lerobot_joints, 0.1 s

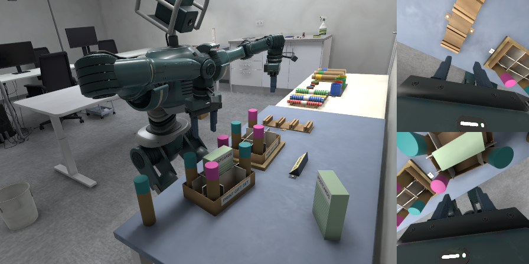R joints 121 55 -108 140 -68 81 -79, 269 -174 191, -7 4 -100, -36 -93 -1, 60. L joints 119 88 -104 129 101 -101 57, 309 356 203, 0 0 -100, 25 -97 0, 52. Torso joints 322. Base. Camera 708 -789 527, -55 73 -41, 82 57 -8
{"right_j1.pos": 121.5, "right_j2.pos": 55.4, "right_j3.pos": -107.9, "right_j4.pos": 140.1, "right_j5.pos": -68.0, "right_j6.pos": 80.9, "right_j7.pos": -78.6, "right_grip.pos": 54, "left_j1.pos": 119.4, "left_j2.pos": 88.0, "left_j3.pos": -103.7, "left_j4.pos": 129.3, "left_j5.pos": 100.7, "left_j6.pos": -101.5, "left_j7.pos": 56.5, "left_grip.pos": 47, "t1.pos": 322.1, "forward.pos": 0.0, "left.pos": 0.0, "turn_left.pos": 0.0}

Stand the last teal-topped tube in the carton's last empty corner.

{"right_j1.pos": 123.9, "right_j2.pos": 70.8, "right_j3.pos": -110.5, "right_j4.pos": 141.9, "right_j5.pos": -68.9, "right_j6.pos": 88.2, "right_j7.pos": -87.8, "right_grip.pos": 54, "left_j1.pos": 119.4, "left_j2.pos": 88.0, "left_j3.pos": -103.7, "left_j4.pos": 129.3, "left_j5.pos": 100.7, "left_j6.pos": -101.5, "left_j7.pos": 56.5, "left_grip.pos": 47, "t1.pos": 322.4, "forward.pos": -0.1, "left.pos": 0.0, "turn_left.pos": 0.0}
